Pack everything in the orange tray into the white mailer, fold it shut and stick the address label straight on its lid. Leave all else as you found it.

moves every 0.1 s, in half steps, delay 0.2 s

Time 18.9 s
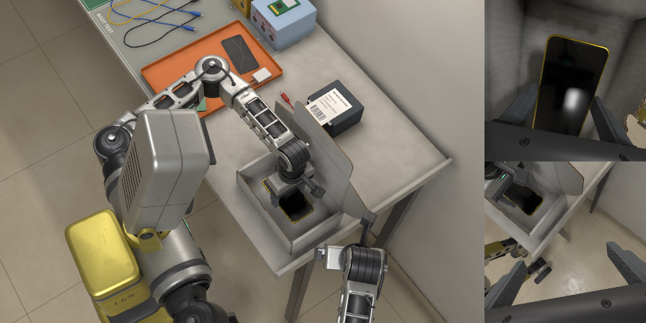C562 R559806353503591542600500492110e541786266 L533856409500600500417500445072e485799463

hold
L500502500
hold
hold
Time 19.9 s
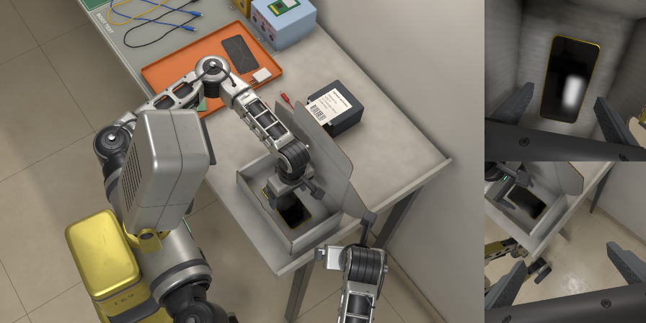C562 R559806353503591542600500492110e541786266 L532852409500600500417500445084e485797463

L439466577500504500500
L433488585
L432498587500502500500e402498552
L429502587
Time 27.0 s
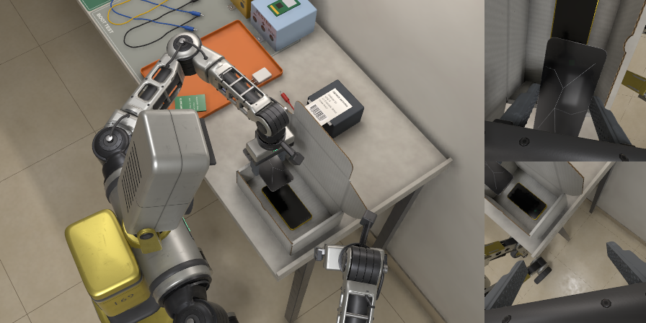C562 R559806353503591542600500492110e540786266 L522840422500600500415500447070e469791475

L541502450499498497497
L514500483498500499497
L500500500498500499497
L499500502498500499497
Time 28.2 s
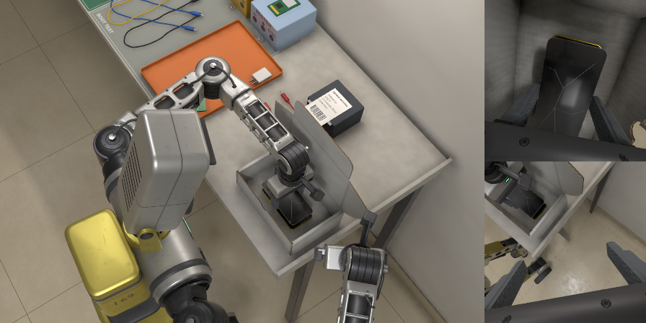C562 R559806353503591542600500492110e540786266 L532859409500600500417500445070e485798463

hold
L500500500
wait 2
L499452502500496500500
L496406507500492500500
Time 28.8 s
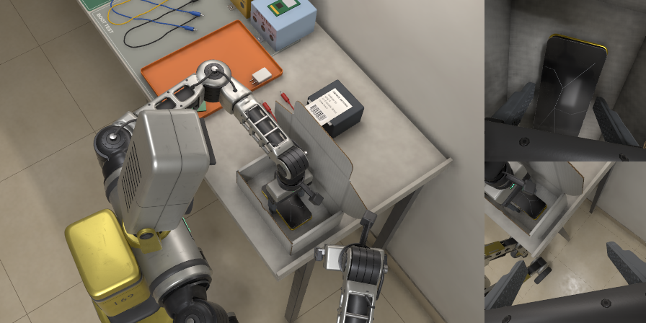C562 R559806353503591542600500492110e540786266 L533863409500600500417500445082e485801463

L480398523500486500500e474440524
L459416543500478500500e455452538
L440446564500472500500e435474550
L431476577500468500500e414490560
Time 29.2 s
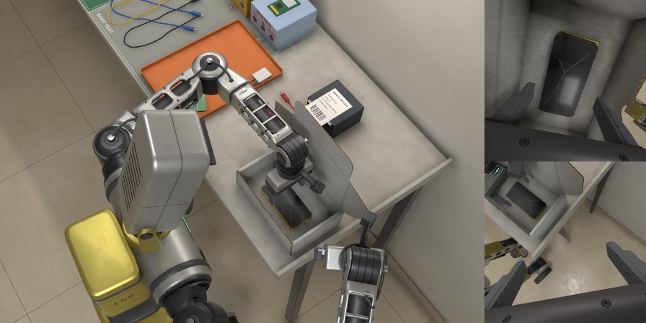C562 R559806353503591542600500492110e540786266 L530846412501600500422500438082e480791468

L425496582500468500500
L424502584501468503500
L424504584501468503500
L424504584500468500500
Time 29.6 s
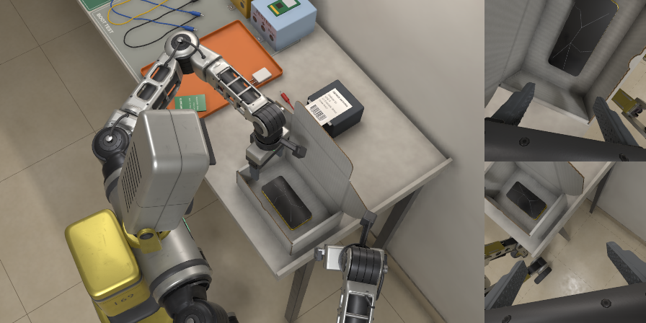C562 R559806353503591542600500492110e540786266 L517841426501600500436501423082e465790477

L424506584500468500500
L426506585499468502497
L427506583501470503500
L427506583502470501500
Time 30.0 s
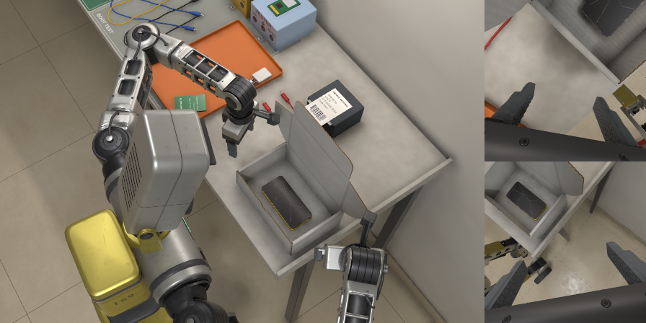C562 R559806353503591542600500492110e540786266 L498842447501600500459500409080e434794486

L424508584502468501500
L424508584500468500500
L426506585500468500500
L426506585500468500500
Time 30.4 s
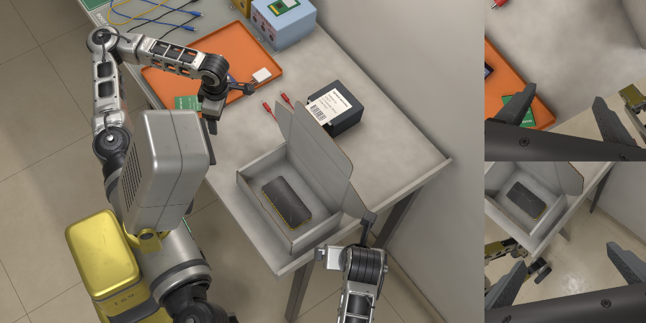C562 R559806353503591542600500492110e540786266 L484843463500600500478500402079e415795484

L427506583502468501500
L431506577502470501500
L456504547500482500500
L483502518500494500500
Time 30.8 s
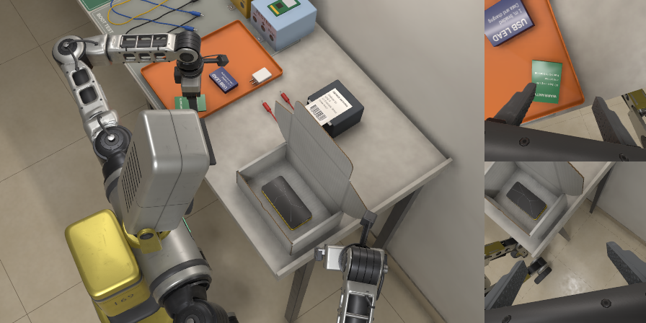C562 R559806353503591542600500492110e540786266 L466844484501600500505500400079e393796475

hold
hold
hold
hold
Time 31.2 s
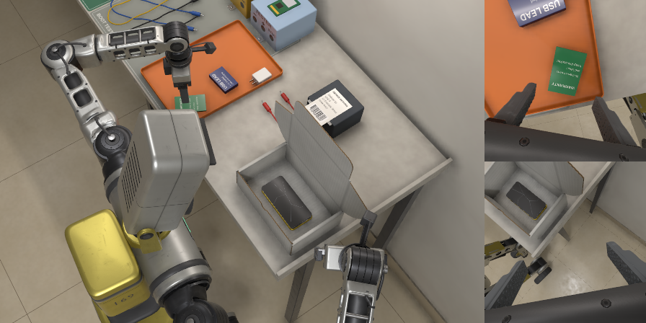C562 R559806353503591542600500492110e540786266 L462845488501600500511500401079e391796474

L503500499
hold
L501500498
hold
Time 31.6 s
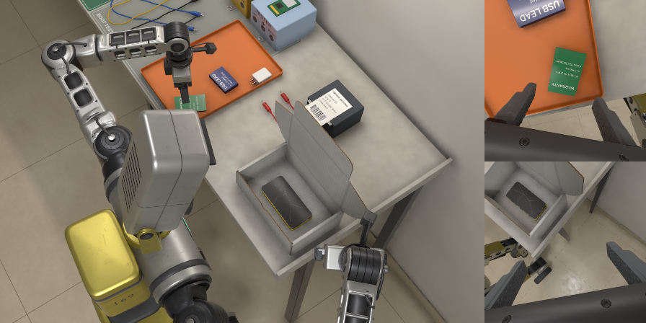C562 R559806353503591542600500492110e540786266 L463845488501600500510500401079e392796474

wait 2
L506534502
L512566503501500503500
L511576502
L507568500
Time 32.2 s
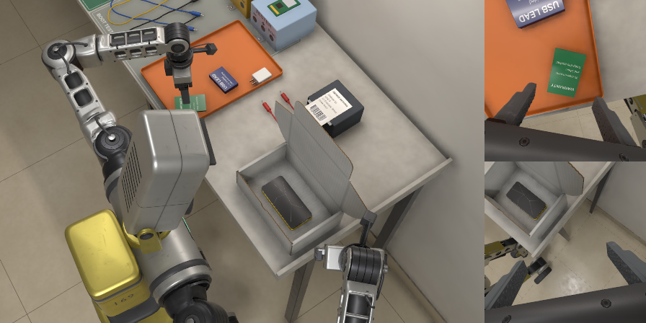C562 R559806353503591542600500492110e540786266 L463847488501600500511500401079e392796474

L503552499
L502536501
L502520501
L500506500
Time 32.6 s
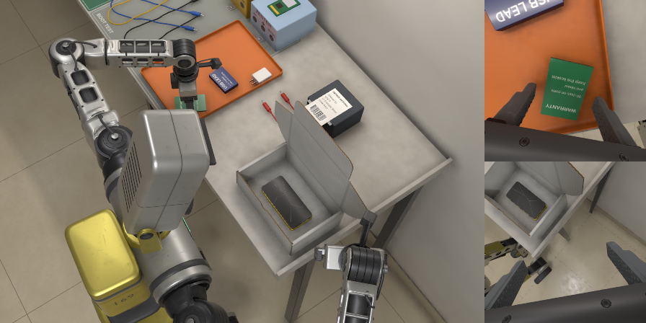C562 R559806353503591542600500492110e540786266 L465863488499600500511500401079e395797476

hold
L500498500500500500477
L500500500
hold
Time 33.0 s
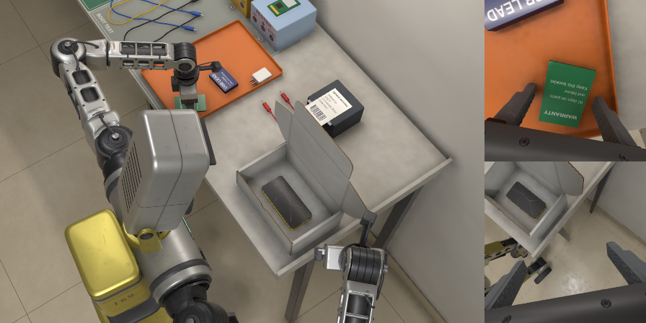C562 R559806353503591542600500492110e540786266 L465865488499600500510500401079e395797476

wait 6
L497502501
hold
hold
hold
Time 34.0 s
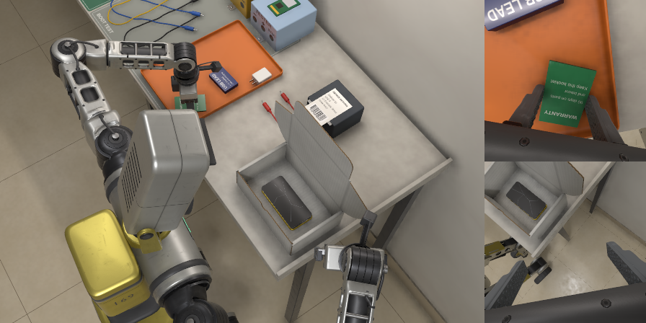C562 R559806353503591542600500492110e540786266 L465865488500600500510500401058e395797476

L500458500500498500497
L503414499500496500500
L509396490500494500500
L521406476500492500500
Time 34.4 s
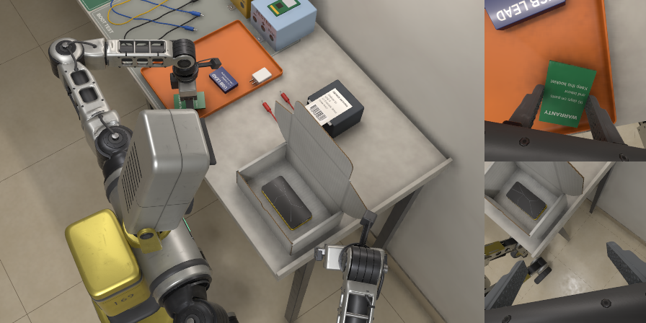C562 R559806353503591542600500492110e540786266 L465856488500600500512500401058e394796476

L541430457500490500500
L557454437500488500500
L566480427499486502500
L569496423500486500500
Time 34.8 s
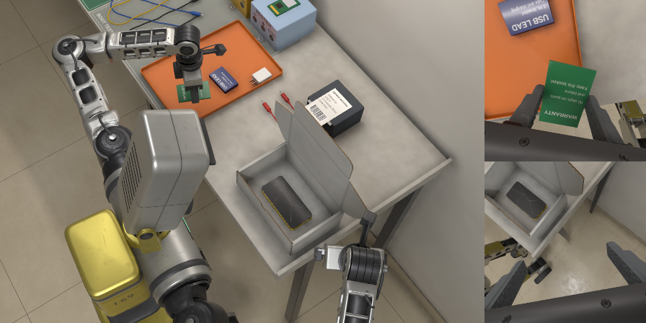C562 R559806353503591542600500492110e540786266 L471841481500600501518501402058e398796478

L570502422498486499500
Re500500500 L570502422498486499500e590494520
L570504422500484500500
L570504422500484500500
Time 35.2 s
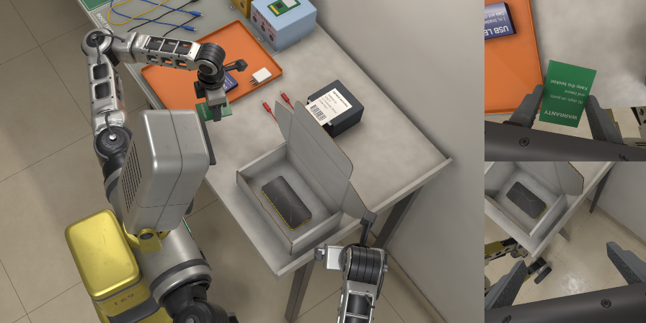C562 R559806353503591542600500492110e540786266 L486839465500600500528500404058e415797484

L569504423498486499500
L569502423498486499500
L570502422500486500500
L570502422500486500500e604490474
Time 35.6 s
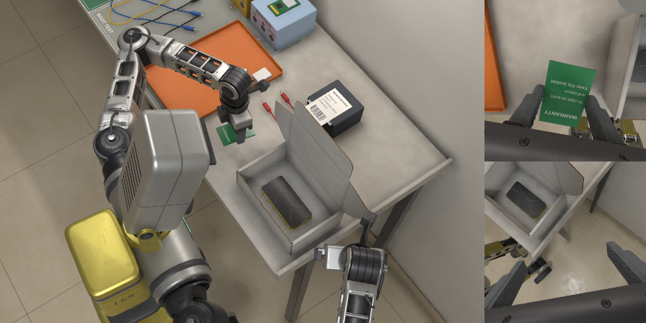C562 R559806353503591542600500492110e540786266 L502840445499600500540500408058e443796485

L569502423498484499500
L569502423498484499500
L569502423501486498500
L564502427501488498500
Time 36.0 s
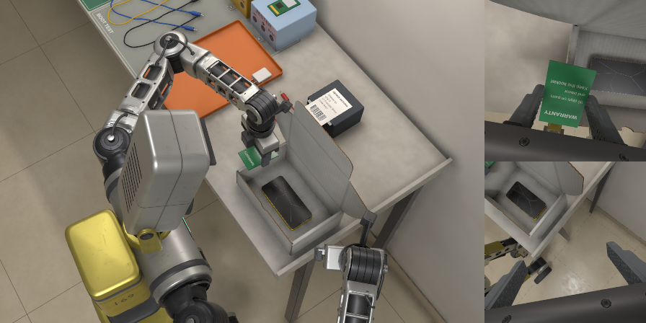C562 R559806353503591542600500492110e540786266 L515840431499600500549500413058e460795480

L540502455498492499500
L513502485
hold
L499498502
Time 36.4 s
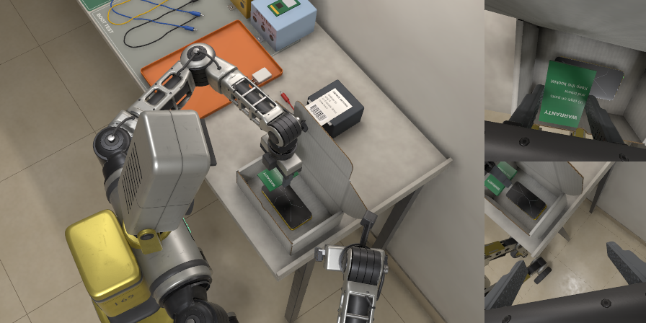C562 R559806353503591542600500492110e540786266 L526841418499600500555501417058e477794470

hold
hold
hold
hold
hold
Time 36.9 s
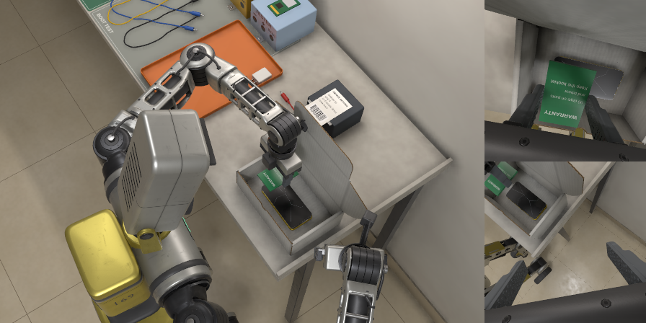C562 R559806353503591542600500492110e540786266 L526841418499600500555500417058e477795470

L500532500
L500566500501500498500
L500582500
L500578500
L500560500e497522501
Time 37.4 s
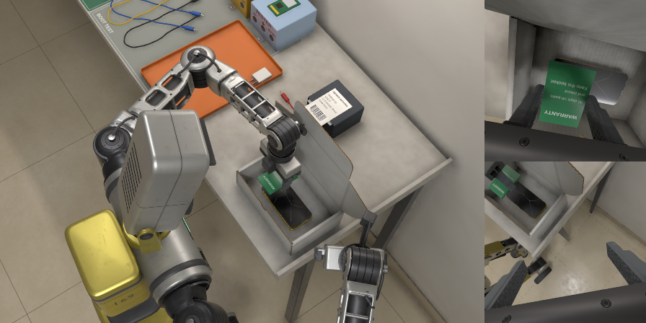C562 R559806353503591542600500492110e540786266 L526848418500600500555500417058e477798470

L500538500500500500512
L500518500
hold
hold
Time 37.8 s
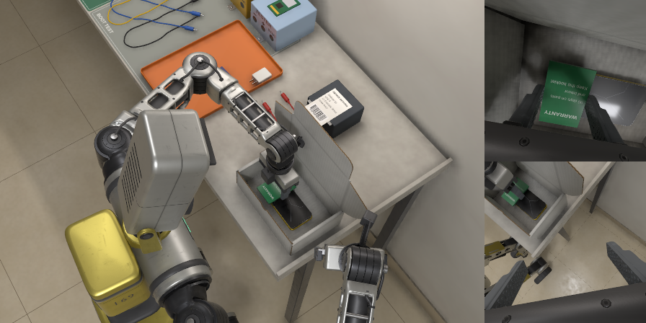C562 R559806353503591542600500492110e540786266 L526861418500600500555500417059e476804470

hold
hold
L500454500
L499408502500500500503
L494388508500498500500
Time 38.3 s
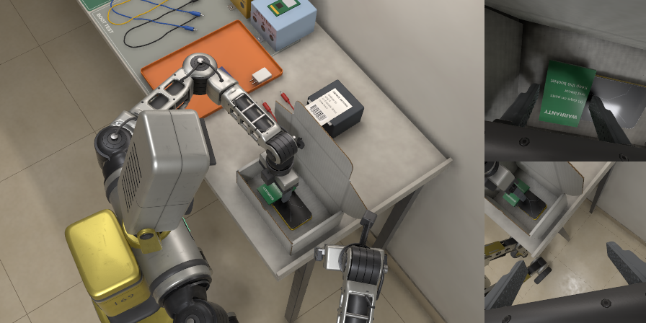C562 R559806353503591542600500492110e540786266 L526861418500600500555500417070e476804470

L487392515
L482396524
L477400530500498500505e472442513
L473402537e462430513
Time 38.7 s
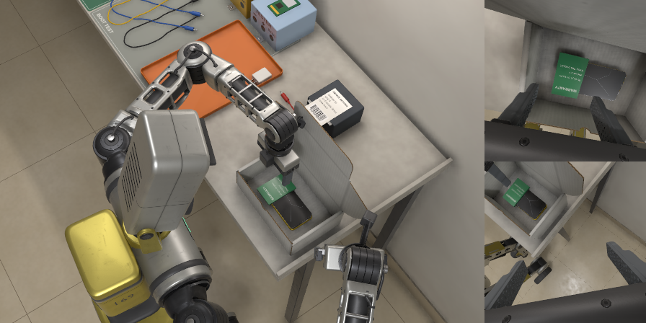C562 R559806353503591542600500492110e540786266 L524837421500600500556500417073e475794472

L470406545502498501503e452430514
L464418558e441440516
L460436570500498500503e428456521
L459474583500496500500e423490528
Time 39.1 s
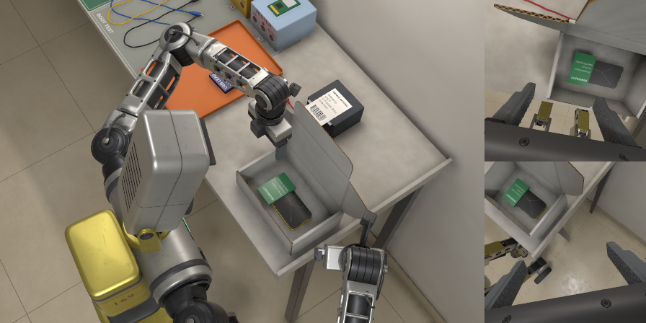C562 R559806353503591542600500492110e540786266 L517815431500600501557500418081e463778476

L460510591499496502503e427520530
L462534595
L463544594502498501503
L465550592
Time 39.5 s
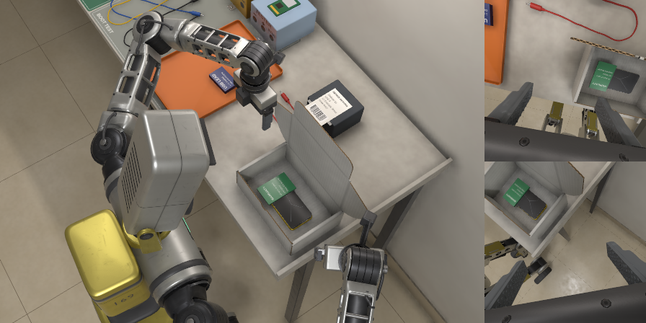C562 R559806353503591542600500492110e540786266 L510813448500600500559499419087e451778480

L465550592
L465548592500498500500
L465548592500496500505
L465548592
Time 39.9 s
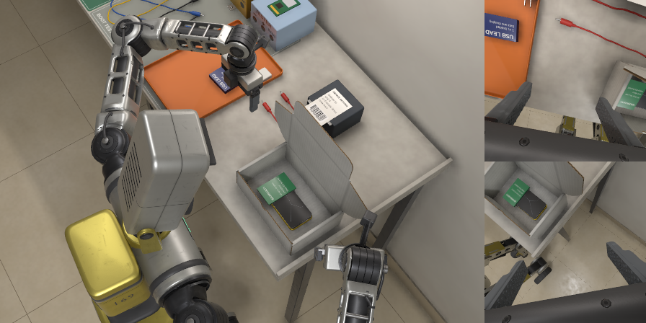C562 R559806353503591542600500492110e540786266 L501825470500600500560500420090e433788485

L465548592500498500503
L466548590e459512496
L466548590503498499500
L465546592503498499500
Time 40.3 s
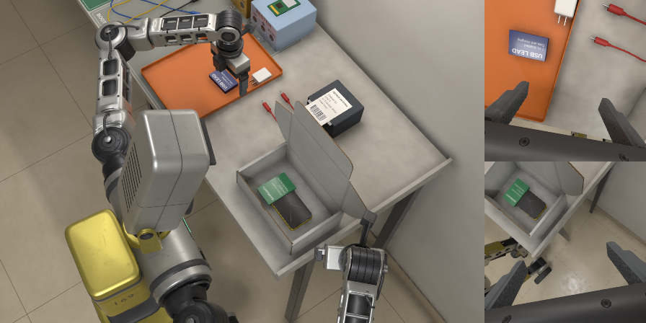C562 R559806353503591542600500492110e540786266 L494834488500600499561500421098e424792485

L466544586500498500500
L479528553
L493510517503498499503
hold
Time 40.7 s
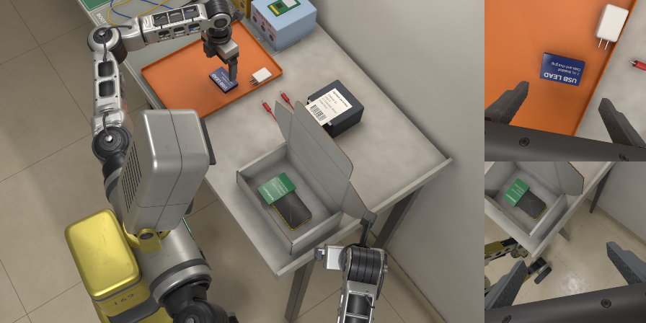C562 R559806353503591542600500492110e540786266 L487844507500600499562499422098e418795484

L501498498500500500500
hold
hold
hold
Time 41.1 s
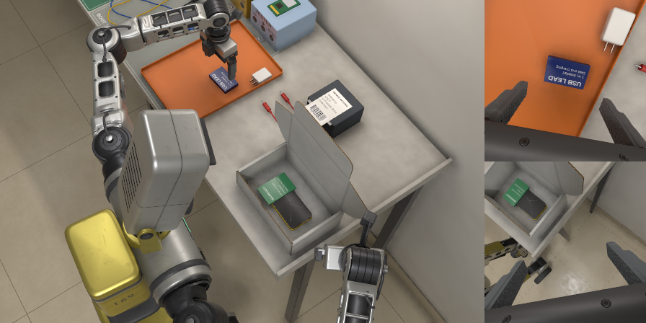C562 R559806353503591542600500492110e540786266 L487844507500600500562500422101e418795484

hold
hold
L501500498
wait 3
L508536506
L512570511
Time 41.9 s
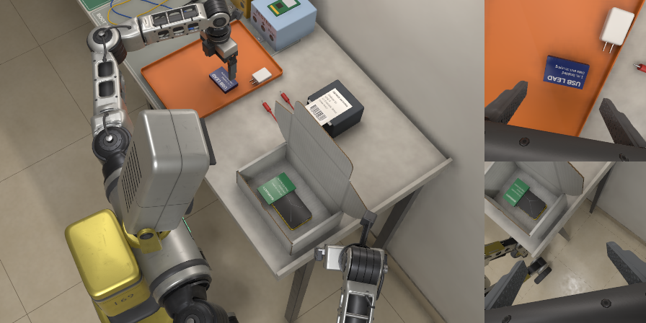C562 R559806353503591542600500492110e540786266 L487844507500600500562500422101e418795484

L508580510
L504568505
L502552501
L502540501
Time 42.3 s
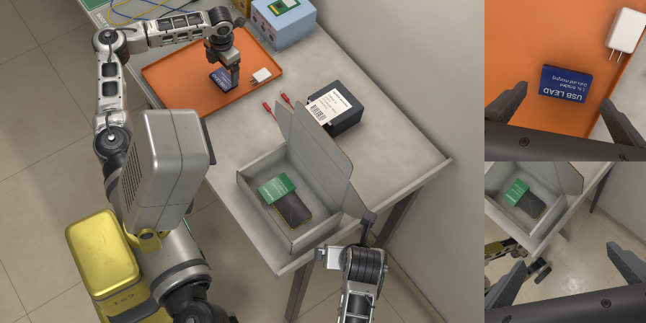C562 R559806353503591542600500492110e540786266 L489856509500600500562500422101e420797485

L500522500
hold
hold
L500500500500500500477
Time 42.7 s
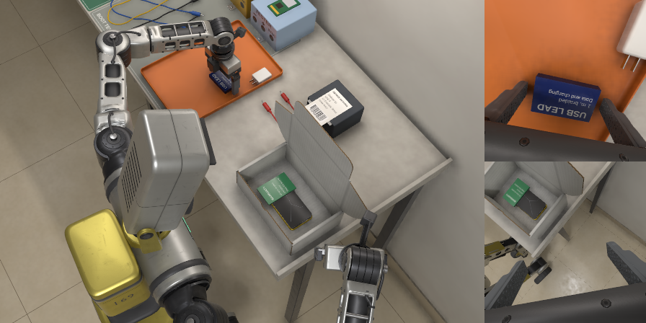C562 R559806353503591542600500492110e540786266 L489864509500600500562500422101e422799485

hold
hold
hold
hold
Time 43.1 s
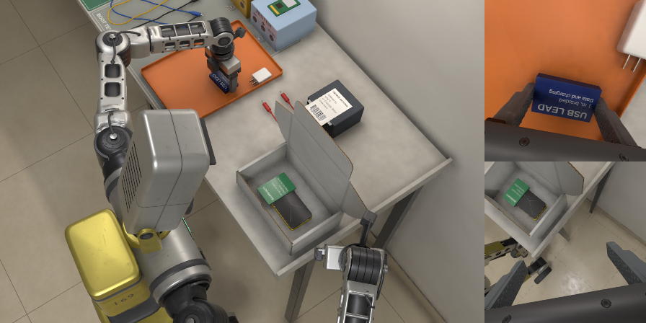C562 R559806353503591542600500492110e540786266 L489864509500600500562500422079e421799485

hold
L500456500500500500497
Re500500500 L502410497e496474499
L507394483500502500500
L513408463
L524436436
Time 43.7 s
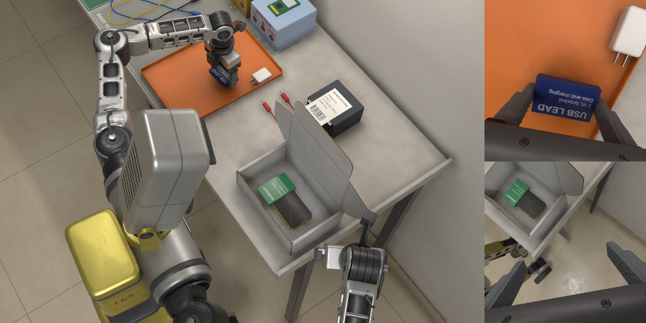C562 R559806353503591542600500492110e540786266 L489855509500600500562500422079e421797485

L531462415500502500500
L534484403500504500497
L535496401
L537502399499502502500e539492502
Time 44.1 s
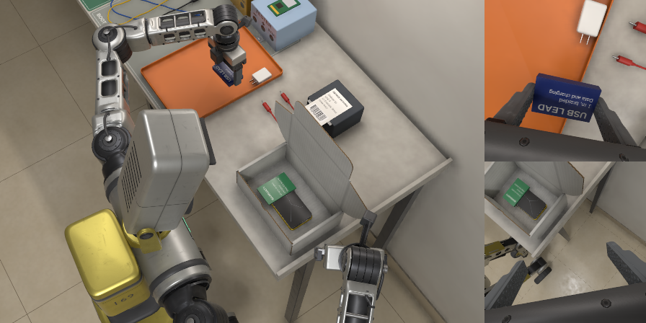C562 R559806353503591542600500492110e540786266 L494840496500600501561500421079e422793485

L537500399e545486501
L535500398498502499500
L535500398498502499500
L535502401
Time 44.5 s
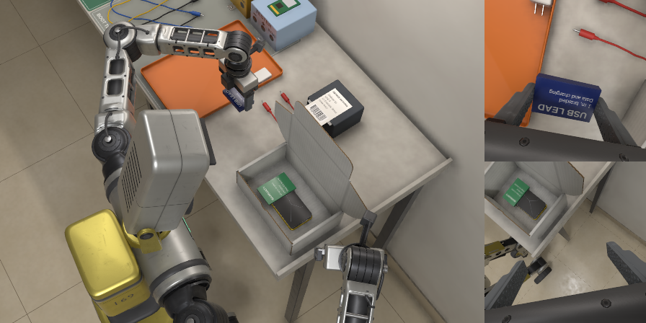C562 R559806353503591542600500492110e540786266 L501840474500600501560501420079e431792485

L535500401500502500500
L538500400500504500500
L540500401e581488480
L543502404e588486470
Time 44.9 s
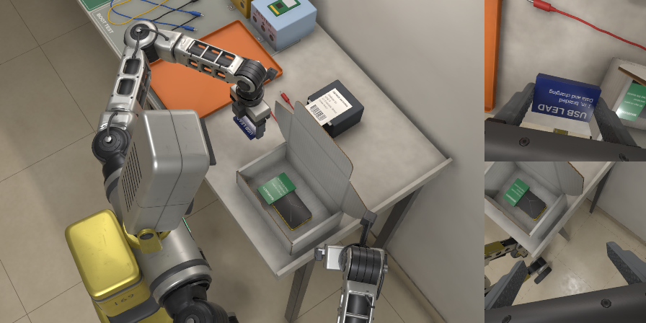C562 R559806353503591542600500492110e540786266 L509840452500600501559501419079e444790484

L548502404498502499500e591490462
L553504408e592494453
L556504410498502499500e589496447
L559504412e586498440
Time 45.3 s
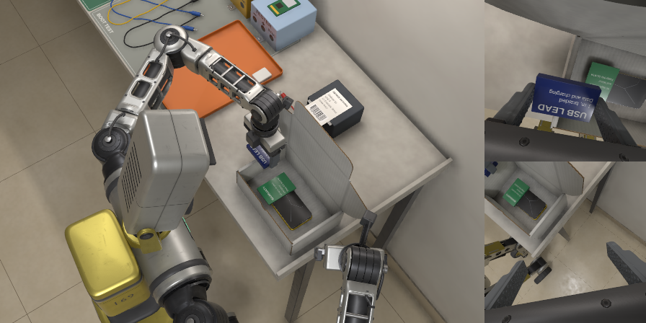C562 R559806353503591542600500492110e540786266 L518840431500600501557501418079e464788478

L561504413500502500500e581498434
L561506413500504500500e575500428
L555506419e564502430
L535502449
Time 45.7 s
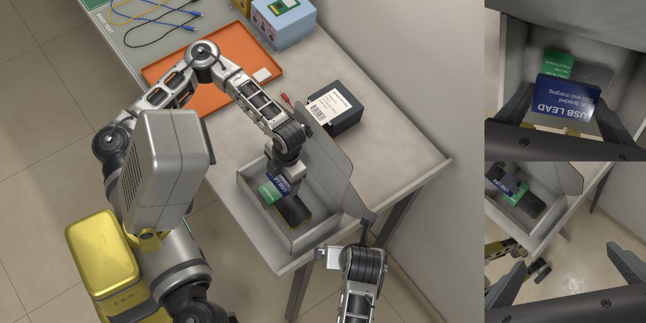C562 R559806353503591542600500492110e540786266 L530841411500600501556501417079e482787465

hold
L502500501
hold
L500506500
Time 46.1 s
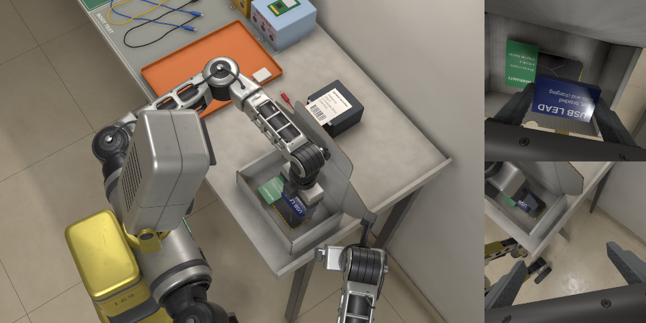C562 R559806353503591542600500492110e540786266 L538842400499600501555501417079e491788454

L499532502498500499500
L501562503
L501576503
L500574500
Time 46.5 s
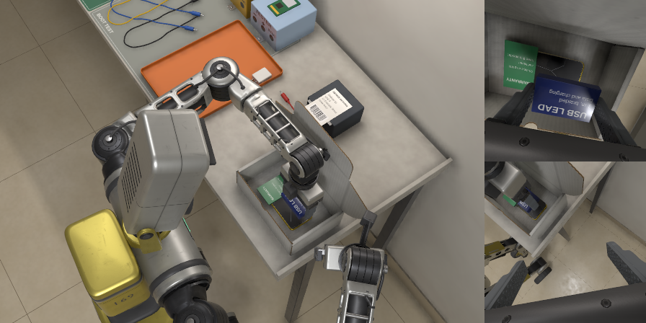C562 R559806353503591542600500492110e540786266 L538845400500600500555500417079e491789455

L500556500
L500536500499500497513
L500516500
L500504500500500500500
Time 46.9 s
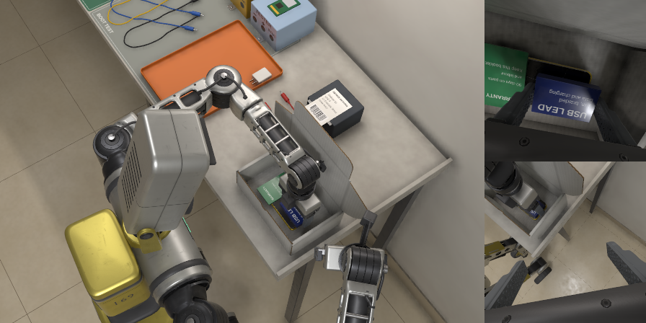C562 R559806353503591542600500492110e540786266 L538861400500600500555500417083e492798455

hold
hold
hold
Re500502500 L499456502e498470503
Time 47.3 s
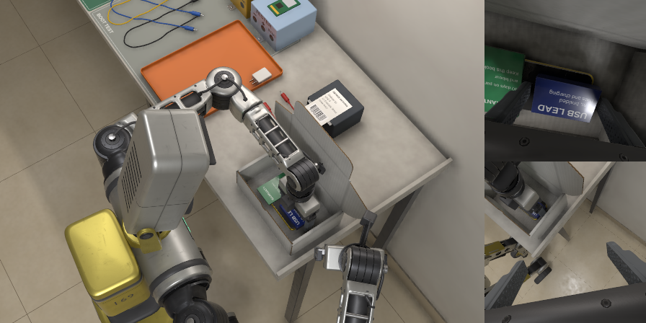C562 R559806353503591542600500492110e540786266 L538862400501600500555499417092e492799455

L496414507500500500496e491448510
L483402525e476446525
L469420546
L455450566500500500497
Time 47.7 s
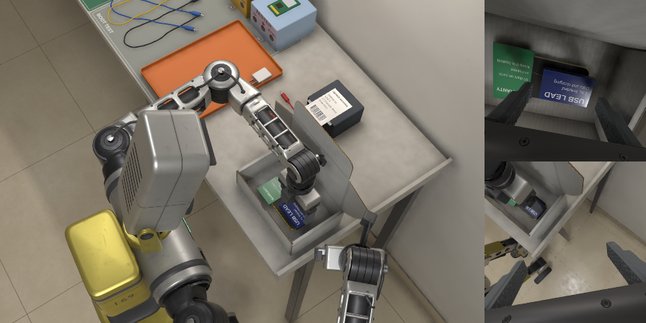C562 R559806353503591542600500492110e540786266 L537850401501600499555499417088e491793456

L446476580500500500494
L440492585
L441498588
L441502588e411500553
